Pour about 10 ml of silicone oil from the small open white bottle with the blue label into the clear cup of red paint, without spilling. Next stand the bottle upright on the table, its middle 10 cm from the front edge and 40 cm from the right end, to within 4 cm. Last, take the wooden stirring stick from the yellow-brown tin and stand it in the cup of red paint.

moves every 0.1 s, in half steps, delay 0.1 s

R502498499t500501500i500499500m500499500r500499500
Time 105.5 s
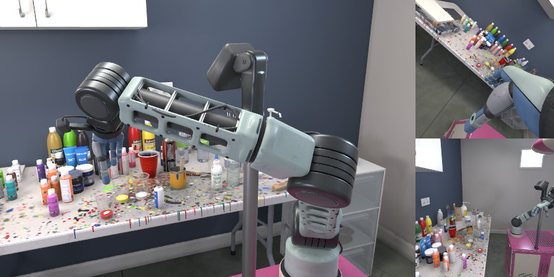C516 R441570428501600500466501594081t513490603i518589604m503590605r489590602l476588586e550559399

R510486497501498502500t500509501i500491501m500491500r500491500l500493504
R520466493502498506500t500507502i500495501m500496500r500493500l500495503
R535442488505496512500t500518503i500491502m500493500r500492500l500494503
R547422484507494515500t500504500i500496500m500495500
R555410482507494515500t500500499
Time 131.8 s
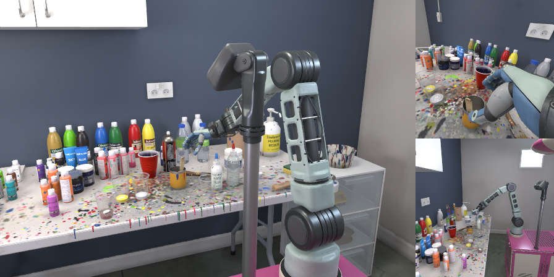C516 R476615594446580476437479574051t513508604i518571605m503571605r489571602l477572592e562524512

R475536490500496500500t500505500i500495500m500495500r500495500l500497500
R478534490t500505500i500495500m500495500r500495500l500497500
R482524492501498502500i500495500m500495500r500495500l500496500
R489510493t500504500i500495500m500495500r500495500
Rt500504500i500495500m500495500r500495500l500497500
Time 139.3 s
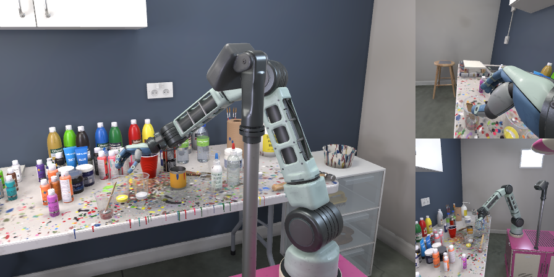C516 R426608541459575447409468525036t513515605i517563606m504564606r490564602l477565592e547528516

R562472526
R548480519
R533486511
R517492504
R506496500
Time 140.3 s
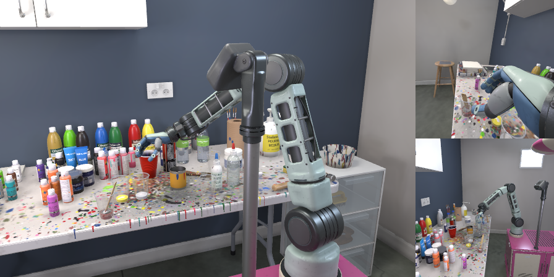C516 R439603548459574447409468525036t513515605i517563606m503564606r490564602l477565591e553525512

R499498498
hold
R500498497
hold
hold
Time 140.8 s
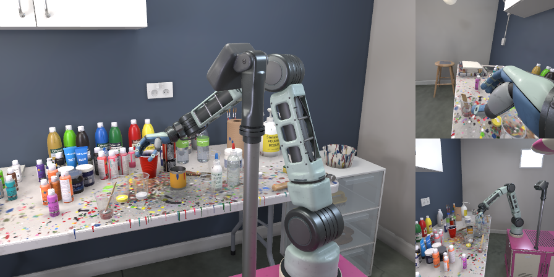C516 R439603548459574447409468525036t513515605i517563606m503564606r490564602l477565591e553525513

hold
hold
hold
hold
hold
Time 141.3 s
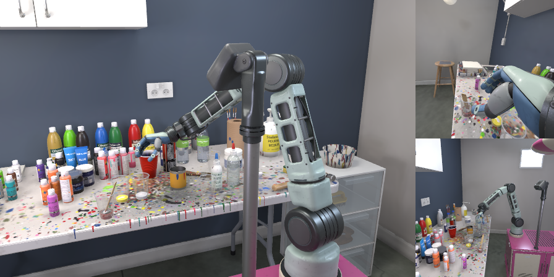C516 R439603547459574447409468525036t513515605i517563606m503564606r490564602l477565591e553525513

hold
hold
hold
hold
hold
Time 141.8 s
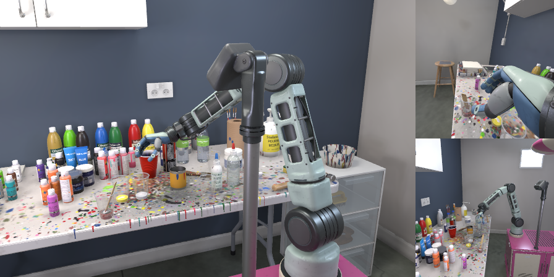C516 R439603547459574447409468525036t513515605i517563606m503564606r490564602l477565591e553525513

hold
hold
hold
hold
hold
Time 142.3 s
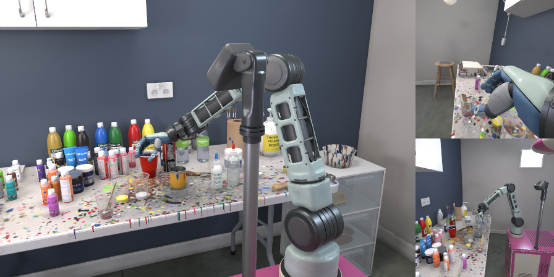C516 R439603547459574447409468525036t513515605i517563606m503564606r490564602l477565591e553525513

done
